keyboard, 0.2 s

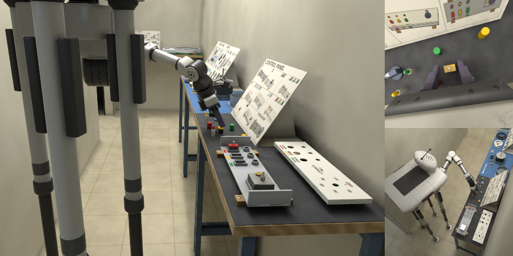R 123 363 1165, 46 89 3, 7 -1 -100, 42. Base. Camera 405, 1 32 95, 100 -3 0

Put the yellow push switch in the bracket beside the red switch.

> a1 f11
